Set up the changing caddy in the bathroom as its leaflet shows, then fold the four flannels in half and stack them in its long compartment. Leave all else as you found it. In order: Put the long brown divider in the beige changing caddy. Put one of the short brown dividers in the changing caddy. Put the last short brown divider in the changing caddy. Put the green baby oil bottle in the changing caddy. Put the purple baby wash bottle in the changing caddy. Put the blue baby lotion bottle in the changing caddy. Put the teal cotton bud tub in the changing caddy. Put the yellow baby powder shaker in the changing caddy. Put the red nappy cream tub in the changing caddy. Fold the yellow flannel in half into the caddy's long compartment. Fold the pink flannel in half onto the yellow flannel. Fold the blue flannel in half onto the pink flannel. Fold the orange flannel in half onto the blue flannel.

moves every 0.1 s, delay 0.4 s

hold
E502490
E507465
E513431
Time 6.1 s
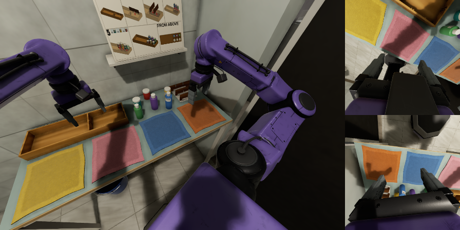C547 R528590359500600500430500429094e596568321 L419588327500600500570500571094e429534244 E455547

E519402
E521388
E520393
E516417
hold
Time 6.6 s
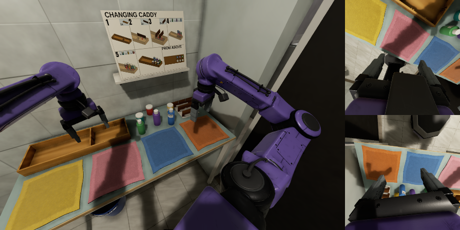C534 R534595355500600500427500432094e600574315 L423593328500600500573500568094e430539245 E457534

hold
hold
hold
hold
hold
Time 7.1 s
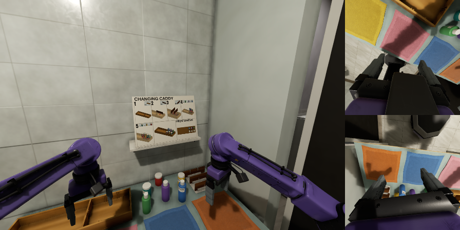C510 R544605351500600500421500438094e607583306 L432603334500600500579500562094e431549250 E462510

hold
E504503
E523514
E553532
E587553
E617570
E636582
E644587
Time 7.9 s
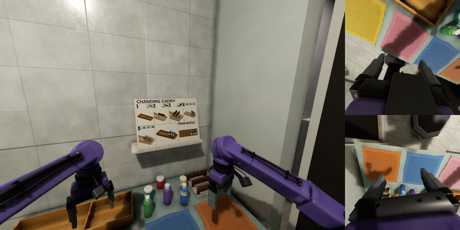C512 R551604349500600500418500442094e610583300 L437602337500600500582500558094e433548253 E465512

E638584
E620573
E591555
E555533
hold
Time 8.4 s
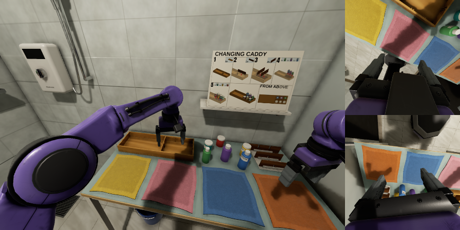C534 R614595293500600500400500503094e632573219 L517593353500600500600500496094e462539289 E502534

hold
hold
hold
hold
hold
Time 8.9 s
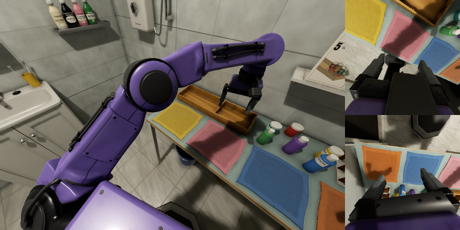C548 R631589247500600500409500541094e619568171 L563588339500600500591500459094e489534300 E525548

L491500502500503499500
L481500505501507498500
L467499509502513497500
L458499511502517497500
L453499512502519497500
L452499512502519496500
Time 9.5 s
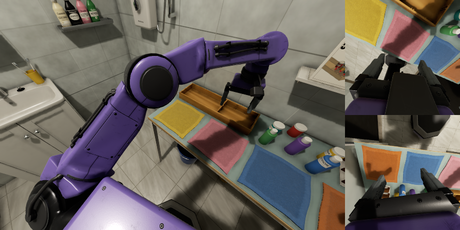C548 R631590246500600500409500542094e618568170 L561588339501600500589499455094e485531301 E525548

L453499512503519496500e445488511
L453500512503519496500
L452500512502519497500
L452500513502519497500
L452500512502519497500
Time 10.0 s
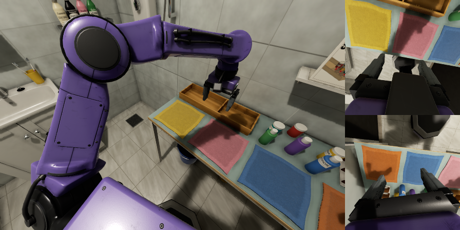C548 R631589246500600500409500542094e619568170 L541588344508600503572497431094e462521305 E525548

L453499512503518497500e447511506
L453499512503518497500
L453499512502519497500
L452500512502519496500
L452500512502519496500
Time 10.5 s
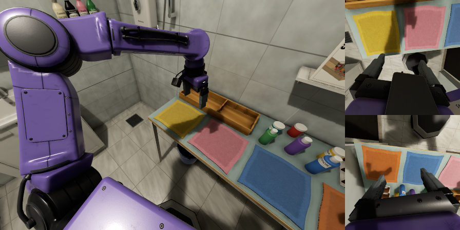C548 R631589246500600500409500542094e619568170 L518588350515599504547496412094e436522308 E525548

L453500512503519497500
L454500511502518497500
L461500510502515498500e468524497
L470500507501511498500
L483500504501507500500
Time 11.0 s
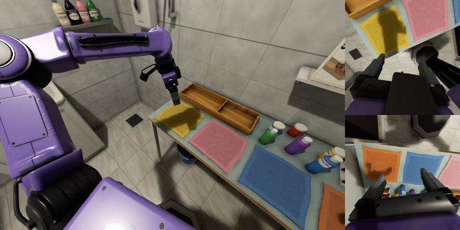C548 R631589246500600500409500542094e619568170 L496587355523597502518498402094e413532308 E525548

hold
hold
hold
hold
B500500499
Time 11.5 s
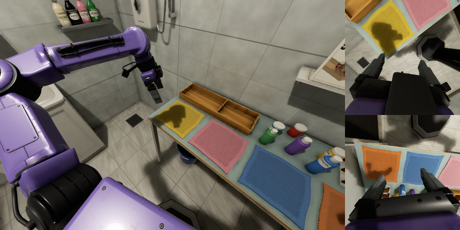C548 R631589246500600500409500542094e619568170 L484588358526597500500500400094e403540307 E525548

B504500492
B510500480
L502500501 B517499464
R502501501 L504501502 B522499451
R502501500 B527499441
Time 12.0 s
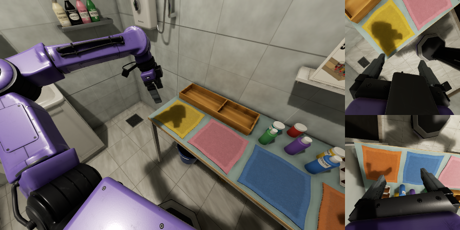C548 R631589246500600500409500542094e619568170 L484587358526597500501500400094e404540307 E525548

B531498434
L501500500 B534498428
B535498427
R501501500 B534498429
B531498433
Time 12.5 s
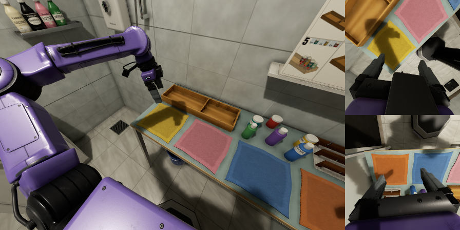C548 R631589246500600500409500542094e619568170 L484588358526597500501500400094e404539307 E525548

B527498441
B522499452
R499499499 L498499498 B517499465
B510499479
L497499500500500499500 B505499494
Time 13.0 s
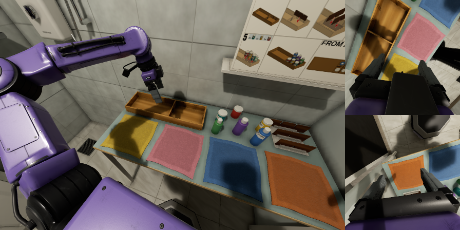C548 R631590245500600500409500542094e618568169 L484588358525597500501500400094e404539307 E525548

R498499500 L497499499 B505500510
B512500526
R499500503 L499501501 B520500541
L500502504 B526501553
R501501505 L500502504 B531501565
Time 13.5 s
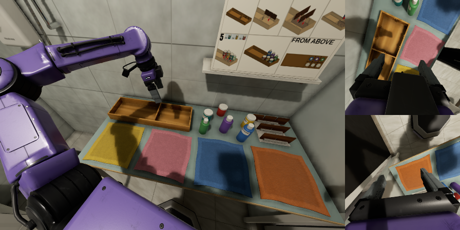C548 R631590246500600500409500542094e619568170 L484587358526597500501500400094e403540308 E525548

R499500502 L498501501500499500500 B535502571
B537502574
R499499501 L498500500 B536502574
B534502570
B531502563
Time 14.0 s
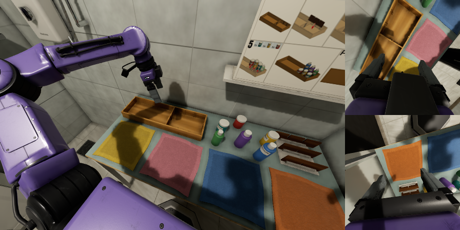C548 R631590246500600500409500542094e619568170 L484588358526597500501500400094e403540307 E525548

L500499499 B526501552
B519501539
R500500497 B511501524
R500500496
R500499495 L501498497500501500500
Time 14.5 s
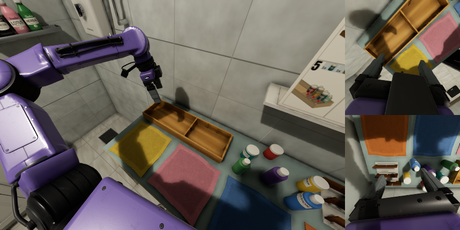C548 R631590246500600500409500542094e619568170 L483588358526597500502500400094e403540306 E525548

hold
hold
hold
hold
hold
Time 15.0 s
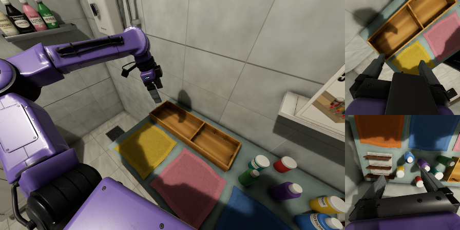C548 R631589246500600500409500542094e619568170 L484587358526597500501500400094e403540307 E525548

hold
B500500500 E496499
E478497
E447493
E413490
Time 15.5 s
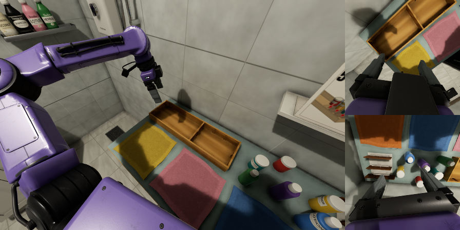C548 R631589246500600500409500542094e619568170 L484587358526597500501500400094e403540307 E525548

E385486
E370485
E372485
E389487
E421490
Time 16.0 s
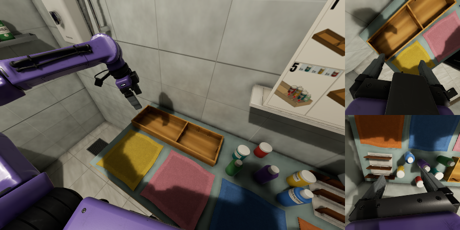C546 R620590285500600500401500512094e631569209 L446588347525597508531500405094e384540274 E507546

hold
hold
hold
hold
hold
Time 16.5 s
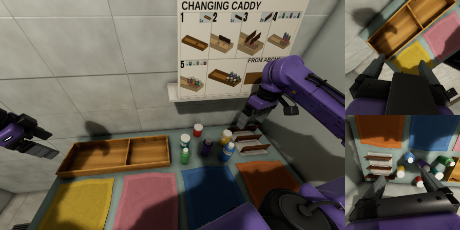C542 R574592338500600500409500459094e623570279 L392590302517597520576500435094e378542207 E476542

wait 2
R500502500 L500502500
R500508500e500508500 L500508500e500508500
R500516500e500517500 L500517500e500517500
R500525500e500524499 L500525500e500524500
R500530500e501526498 L500529500e499526500
R500528500e501524498 L500527500e499525500
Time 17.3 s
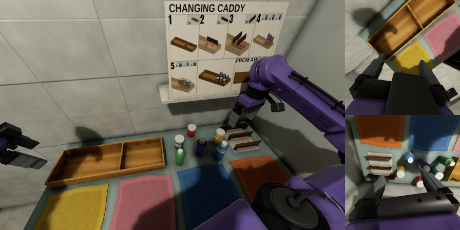C542 R571592340500600500410500457094e622571281 L391590299517597520577500436094e378543205 E475542

R500525500e500523499 L500525500e500524500
R500521499e500524501 L500522500e501523500
R500516500e499523502 L500516500e501521500
R500508500 L500508500
hold
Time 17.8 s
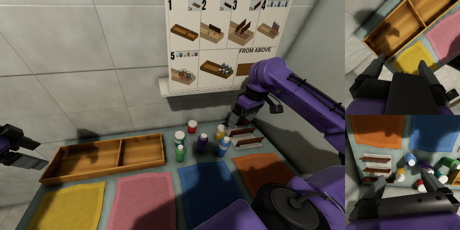C542 R571594340500600500410500457094e622572281 L391591299517597520577500436094e378544205 E475542

hold
hold
hold
R504503501500497499497
R510505502501493498492
